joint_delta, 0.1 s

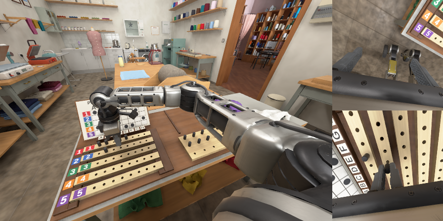R joints 85 23 -86 83 -95 91 -15, 493 -79 70, 0 0 -100, -97 26 0, 12. L joints -29 129 39 127 120 -74 55, 333 228 183, 0 0 -100, 0 -100 0, 110. Torso joints 344. Base. Head -36 33. Camera 112 -52 438, 68 -49 -55, -59 -81 0

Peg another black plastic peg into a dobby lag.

R492500498495498494495488 B500500500
